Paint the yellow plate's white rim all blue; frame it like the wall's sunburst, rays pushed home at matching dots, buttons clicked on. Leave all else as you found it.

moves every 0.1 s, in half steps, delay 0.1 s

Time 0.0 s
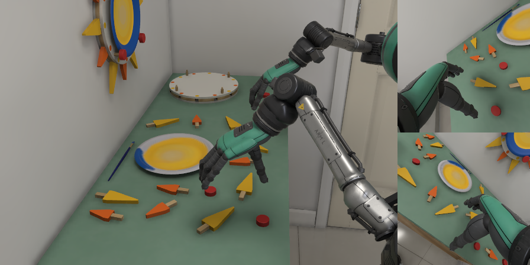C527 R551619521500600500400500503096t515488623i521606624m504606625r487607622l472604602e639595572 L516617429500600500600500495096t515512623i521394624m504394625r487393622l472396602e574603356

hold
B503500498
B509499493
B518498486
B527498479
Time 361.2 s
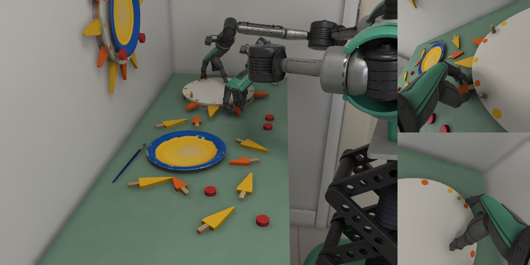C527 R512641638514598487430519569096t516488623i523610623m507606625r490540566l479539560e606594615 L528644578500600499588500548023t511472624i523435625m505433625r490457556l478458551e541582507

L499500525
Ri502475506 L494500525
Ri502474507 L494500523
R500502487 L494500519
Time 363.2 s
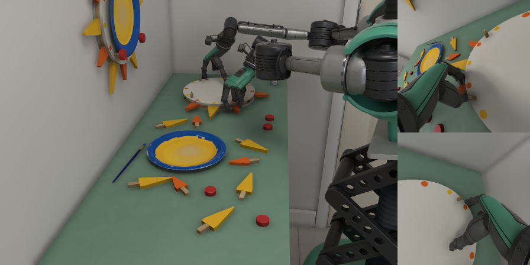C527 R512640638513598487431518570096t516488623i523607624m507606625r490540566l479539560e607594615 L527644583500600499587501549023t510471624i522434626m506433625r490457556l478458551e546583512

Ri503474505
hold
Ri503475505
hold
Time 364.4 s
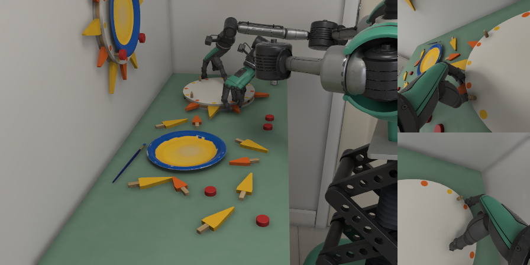C527 R512640638513598487431518570096t516488623i524607624m507606625r490540566l479539560e607594615 L527644583500600499587501549023t510471624i522434626m506433625r490457556l478458551e546583512

Ri503477505
hold
Ri503478505
hold
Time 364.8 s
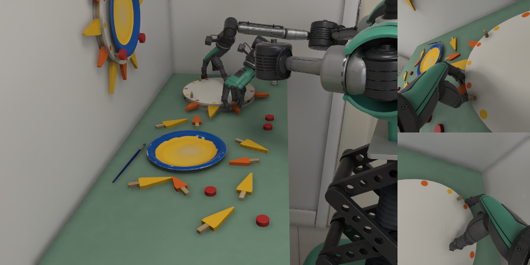C527 R512640638513598487431519570096t516488623i524608624m507606625r490540566l479539560e607594615 L527644583500600499587501549023t510471624i522434626m506433625r490457556l478458551e546583512

hold
hold
Ri503478505
Lt507474491i499514496m499513495
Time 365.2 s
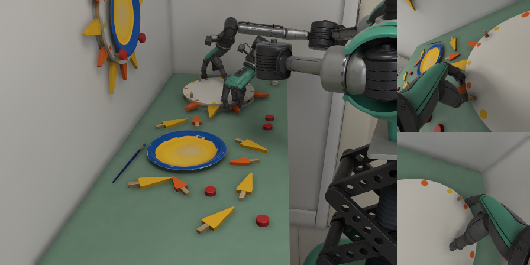C527 R512640638513598487431519570096t516488623i524608623m507606625r490540566l479539560e607594615 L527644584500600499587501549023t510471624i522434626m506433625r490457556l478458551e546583512

R498502492i504479505 L502500504t503489497i500506498m500506498
R496500502500496500500 L502498499500502500500t500501500i500499500m500499500
R496492506500498500500i503480505 L503498496i500499500
R497480508i501484504 L503498496t500502500i500498500m500498500
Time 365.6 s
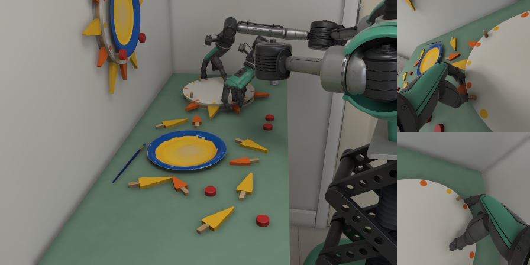C527 R511640639513598487430519569096t516488623i526605624m507606625r490540566l479539560e606594614 L527644583500600499587501549025t510472624i522433626m506432625r490457556l478458551e546583512

R498456505500498500500i500488502 L504490494t500502500i500498500m500498500
R496434502i500492501 L505480491t501505500i500496500m500496500
R491440500500490500500i499499500 L505466488t503510501i501490500m500491500r500501504l500500503
R482462500498478501500i497512497 L504458489499502498500t504509501i501493500m500493500l501502505
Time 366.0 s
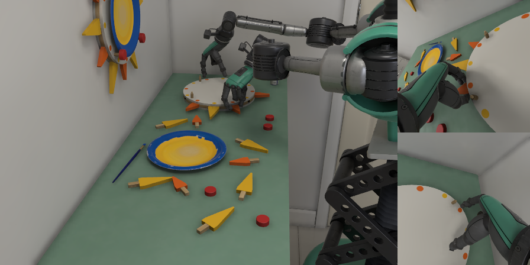C527 R511633640513598487430518569096t516488623i527590628m507606625r490540566l479539560e605591614 L528642582500600499587501549030t510475624i522430626m506429625r490457556l478458551e545582511

R478486500497470499500i497514497 L501456493499514498500m500497500r500502507l501503506
R476498501499468498500i498511497 L497458495500528500500t503501500i501501500m500501500l501501503
R479502499499474498500 L488466493500538500500t502503500i501497500m500498500r500501505l500500502
R486500498500482500500i499502499 L473476486500540500500r500500502l500500502
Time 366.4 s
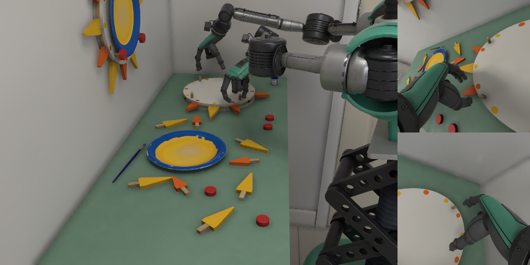C527 R507629641516598489419520556096t516487623i524604625m507606625r490540566l479539560e600587612 L528634581500600499592500540045t514483625i523423626m506423625r490460563l478460557e541578507

R493500499500490500500 L460488482502540499500r500500502l500501503
L451496477502540499500
L448500476500542500500e462486436
L448500476500542500500e467486436
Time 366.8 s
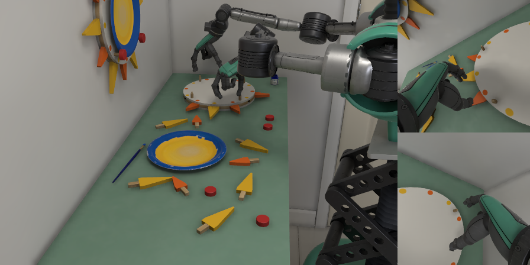C527 R505629640518598490415520548096t516488623i523606624m507606625r490540566l479539560e598586610 L521631578500600500599500513050t515486625i524420626m506421625r490460565l478461559e533575496

L451500477500542500500e471490441
L451500477500540500500
R500500500 L453500476500540500500
L451500477502540499500
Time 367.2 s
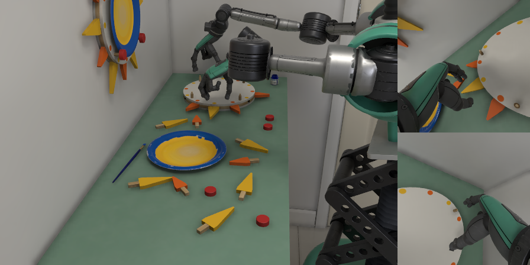C527 R505629640517598490415520548096t516488623i523606624m507606625r490540566l479539560e598586610 L511631573500600499599500484050t515486625i524420626m506420625r490460566l478461560e527573484

L451500477502540499500
L451502477500542500500
L451500477500542500500
L451500477500540500500e493498450
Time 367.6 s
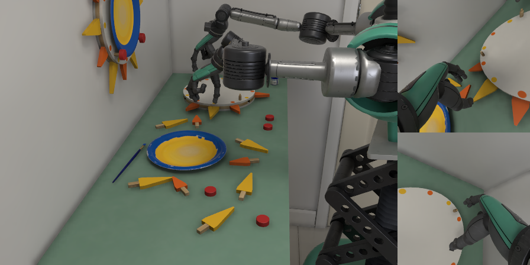C527 R505629640517598490415520548096t516488623i523606624m507606625r490540566l479539560e598586610 L501632569500600499590499457050t515486625i524420626m506420625r490460566l478461560e523573472

L451500477502540499500
L451500477502540499500
L451500477500542500500
L451500477500542500500
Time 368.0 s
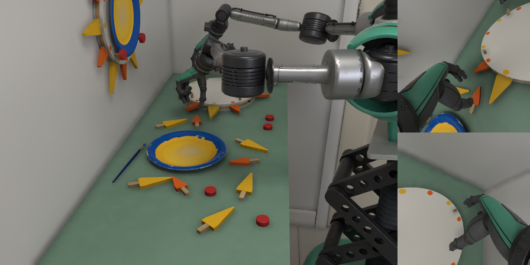C527 R505629641517598490415520548096t516488623i523606624m507606625r490540566l479539560e598586610 L491632564501600499575499433050t515486625i524420626m506420625r490460566l478461560e522574464

L451500477500542500500
L453502476500540500500
L453500476500540500500
L454502478500540500500
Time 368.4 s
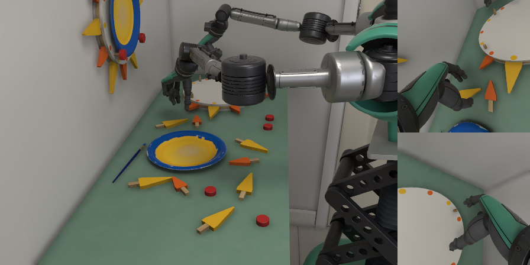C527 R505629640517598490415520548096t516488623i523606624m507606625r490540566l479539560e598586610 L481632560501600499553499415050t515486625i524420626m506420625r490460566l478461560e522577460

L461500484501534502500
L471502487501526502500
L482500491500516500500
L490500494500512500500
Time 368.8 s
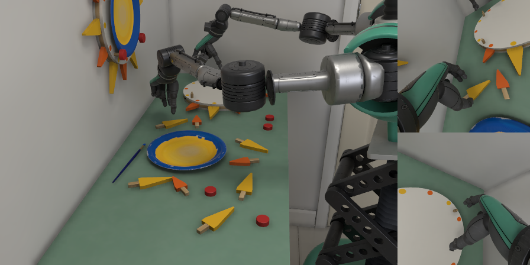C527 R505629641517598490415520548096t516488623i523606624m507606625r490540566l479539560e598586610 L473632556500600499532499405050t515486625i524420626m506420625r490460566l478461560e522580461

hold
hold
L500498500
hold
